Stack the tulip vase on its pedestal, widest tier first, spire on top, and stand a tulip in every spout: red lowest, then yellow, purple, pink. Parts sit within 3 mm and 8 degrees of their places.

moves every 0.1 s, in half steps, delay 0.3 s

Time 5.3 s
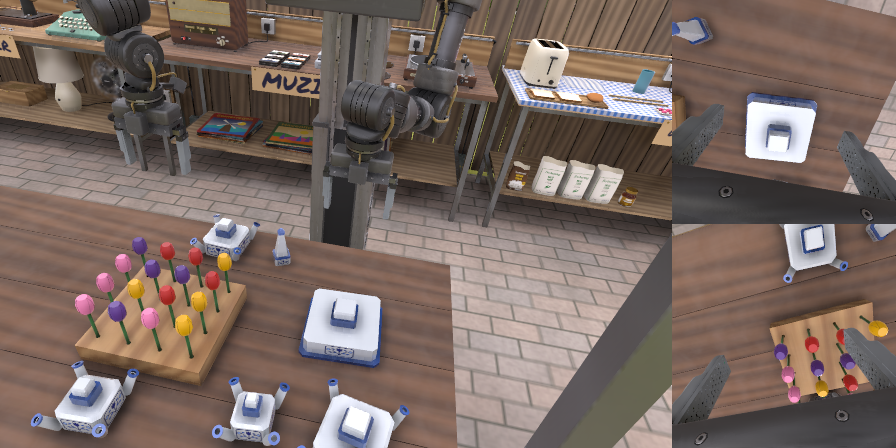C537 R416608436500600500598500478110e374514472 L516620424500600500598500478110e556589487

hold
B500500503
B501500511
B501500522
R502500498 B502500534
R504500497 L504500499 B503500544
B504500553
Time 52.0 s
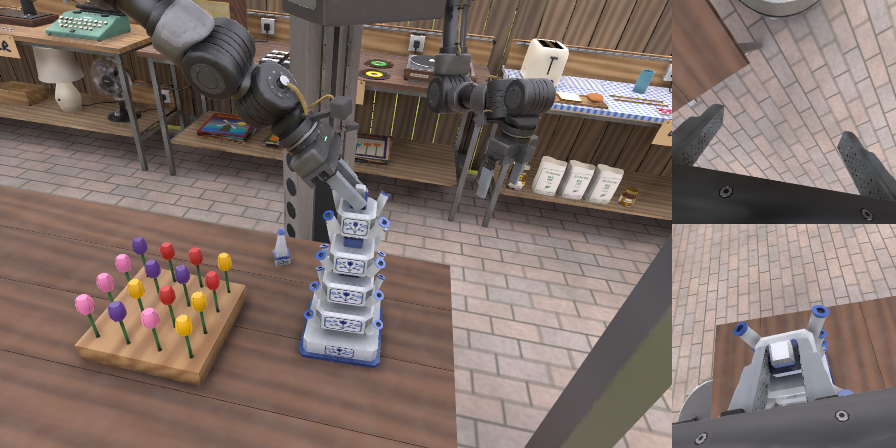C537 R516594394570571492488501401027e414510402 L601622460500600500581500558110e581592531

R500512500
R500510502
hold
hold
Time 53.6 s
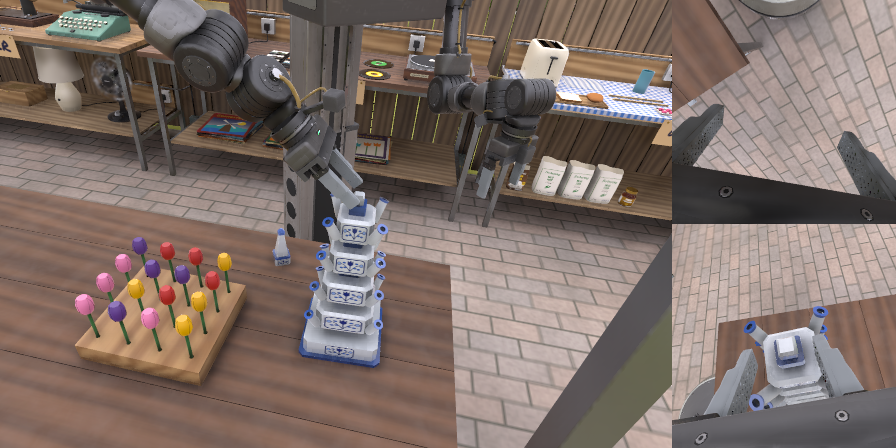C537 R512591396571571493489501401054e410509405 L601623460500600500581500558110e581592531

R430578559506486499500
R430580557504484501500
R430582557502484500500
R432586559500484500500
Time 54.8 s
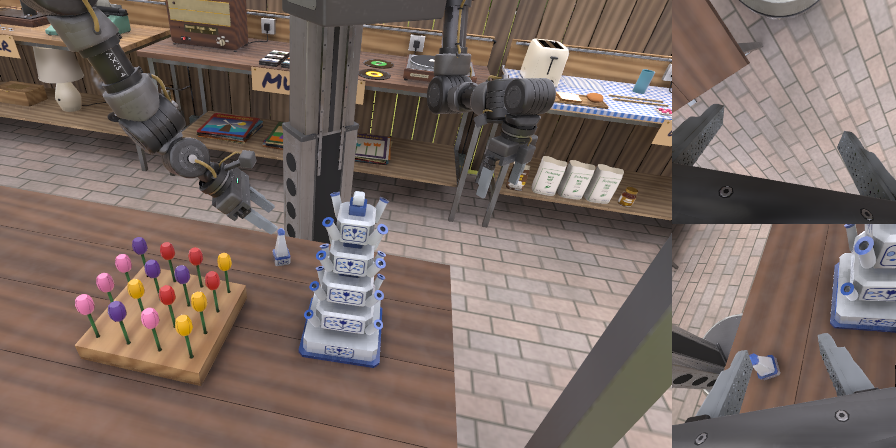C537 R472634432568571518522504403064e404523414 L601622460500600500581500558110e581592531

R504564529497492504500
R511540511
hold
R502502500
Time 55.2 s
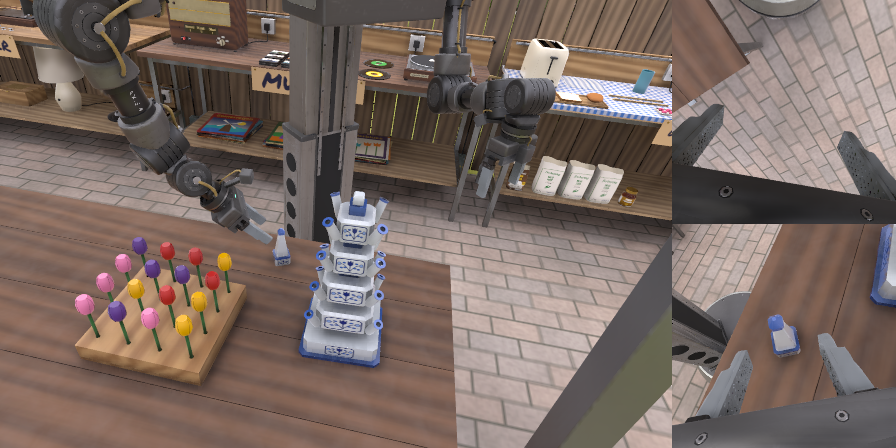C537 R468651443564574522533500406064e409537415 L601622460500600500581500558110e581592531

hold
hold
R511520506
R523544509
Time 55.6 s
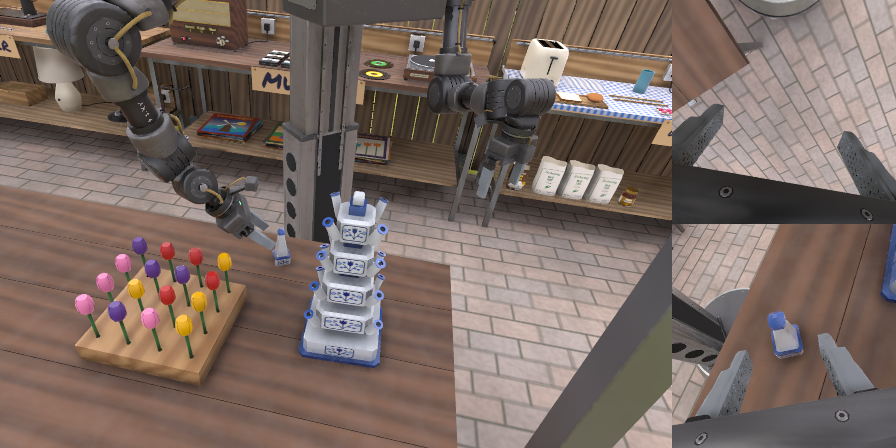C537 R469655444563574523534500406064e412542416 L601623460500600500581500558110e581592531

R534568515
R537574513
R532564514
R525546509
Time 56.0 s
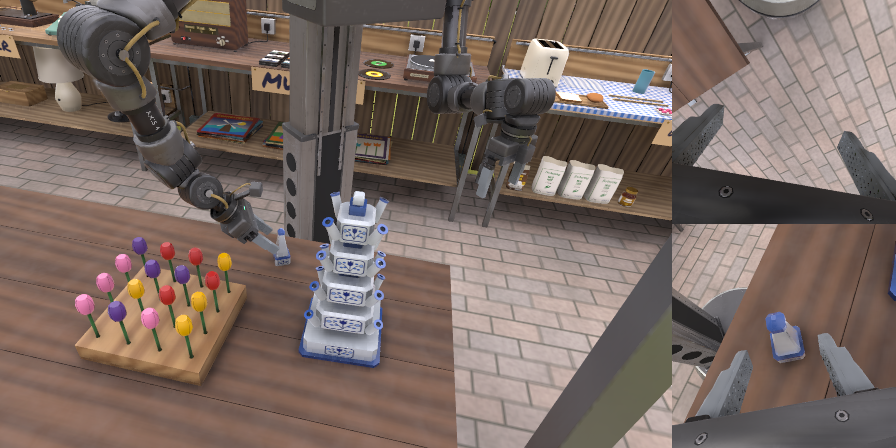C537 R472660445563574523533500406064e414546416 L601622460500600500581500558110e581592531

R513526506
hold
hold
R498498500500502500467
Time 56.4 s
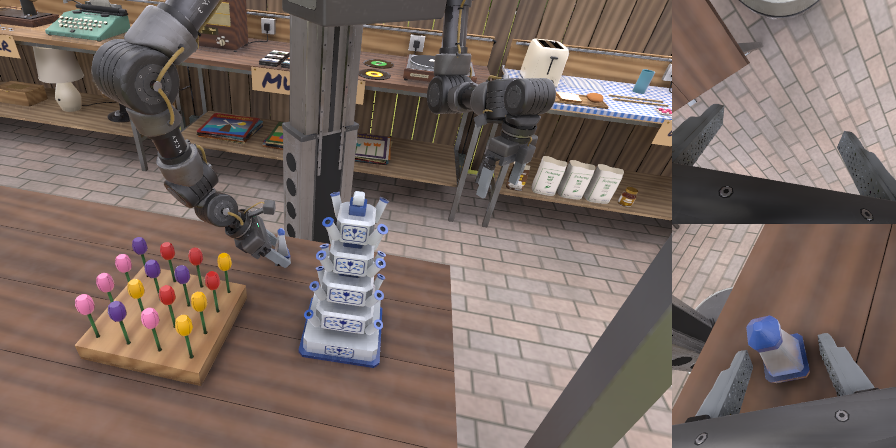C537 R478672448563574523534500406064e422558420 L601622460500600500581500558110e581592531

hold
R500500500500500500500
hold
R500500500
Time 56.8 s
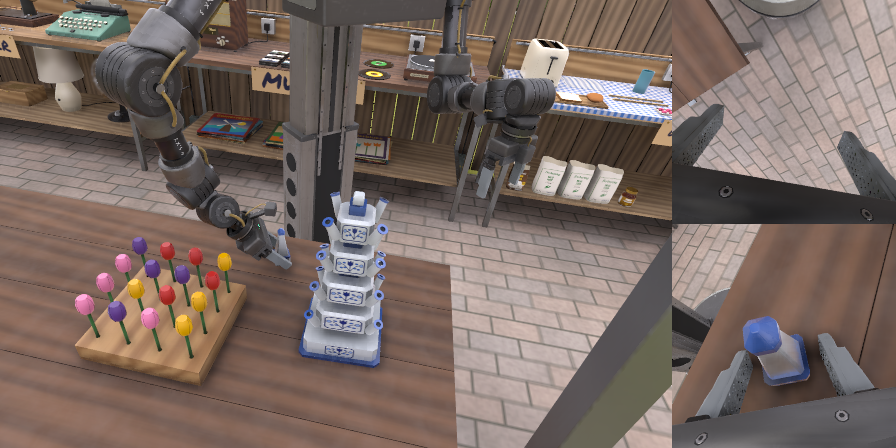C537 R478672448563574522533500406064e423559420 L601623460500600500581500558110e581592531

hold
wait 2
R500496500500500500490
R500478500
R500456500
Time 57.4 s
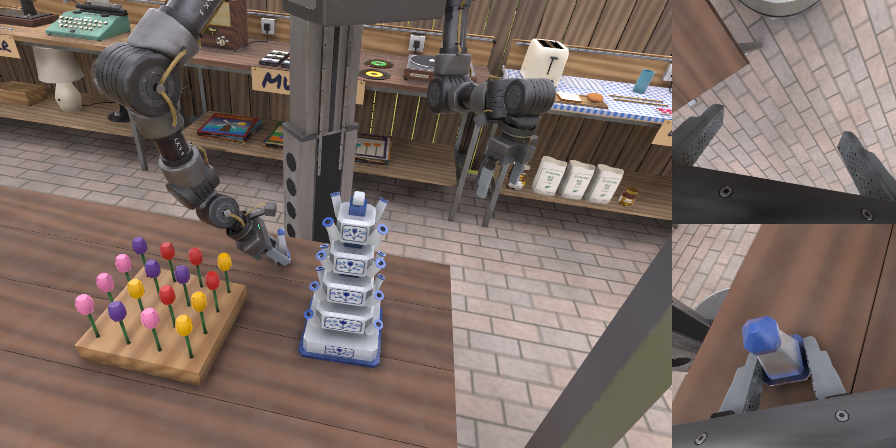C537 R478672448563574522533500406038e423559420 L601622460500600500581500558110e581592531

R500430500
R502410500
R502392498e457416472
R503382494500502498500e455408476
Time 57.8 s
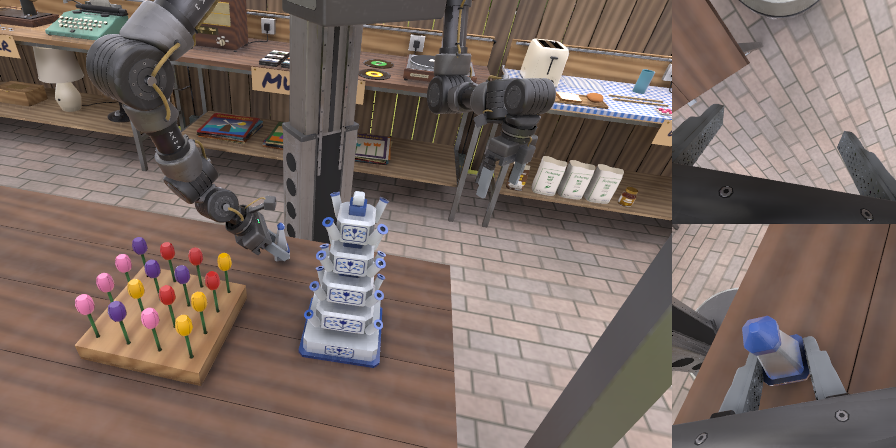C537 R478667448563574522533500406037e421556419 L601623460500600500581500558110e581592531

R506380487e451406485
R509382479503504496500
R515386464505506495500
R519394448505510493500
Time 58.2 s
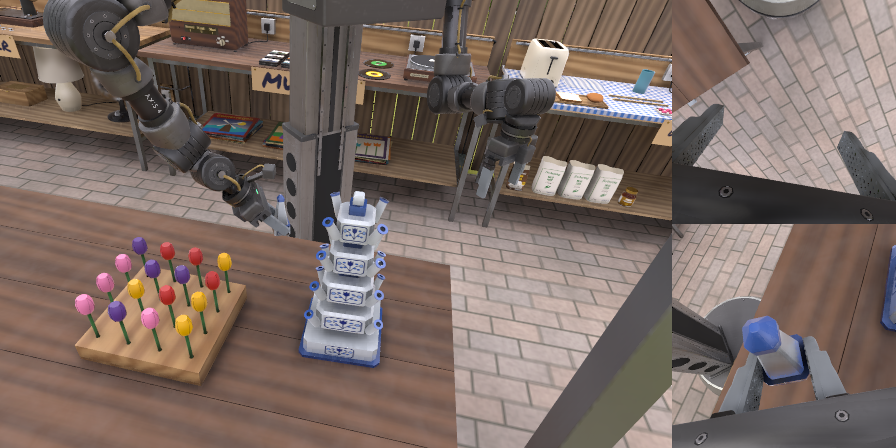C537 R478646447563574521532500405037e412540414 L601623460500600500581500558110e581592531

R528406429505514491500
R533416416505516491500
R536424410505518491500
R538424408505518493500
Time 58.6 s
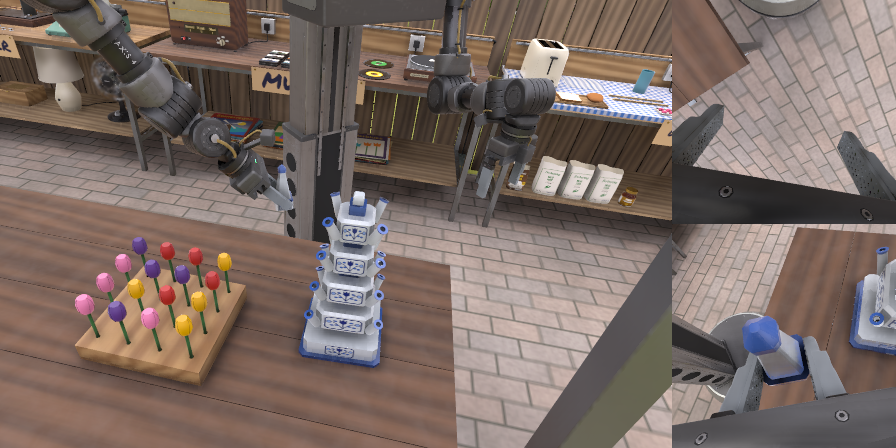C537 R481624439567572520527501404037e403522414 L601622460500600500581500558110e581592531

R542424411503516494500
R546422413501516496500
R551422420500516500500
R554420427500516502500
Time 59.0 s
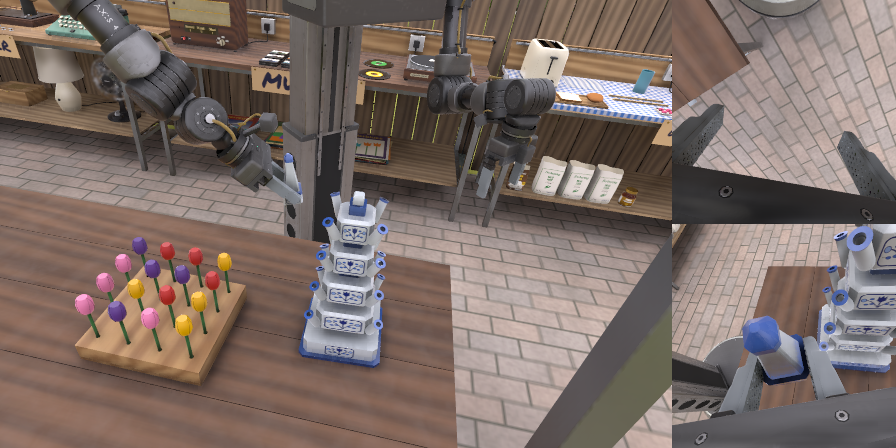C537 R488608421573567514516503401037e398513417 L601623460500600500581500558110e581592531

R561416434497516506500
R564414444497516508500
R569410455497518510500
R570418463497518510500
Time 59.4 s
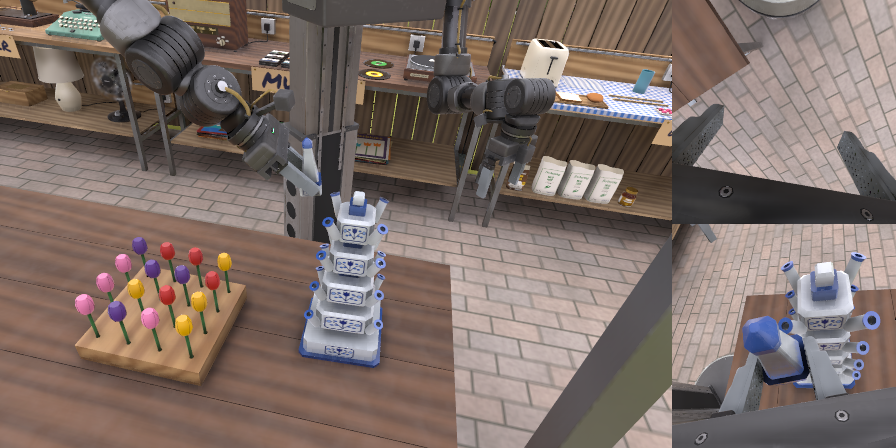C537 R497593405574567506505503400037e398508417 L601622460500600500581500558110e581592531

R564462472497518510500e551500452
R555514481497514508500
R534548488499508506500
R513554496
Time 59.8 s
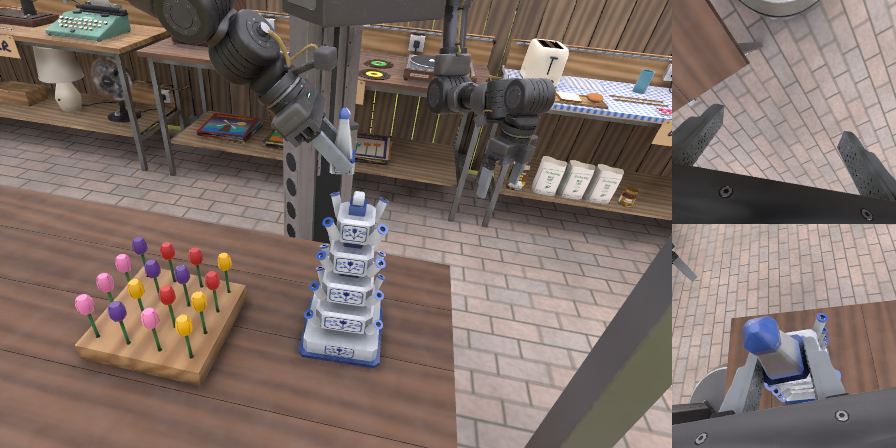C537 R510577396569572496493501400037e402507411 L601622460500600500581500558110e581592531

R500534500
R496514501
R498500502
hold
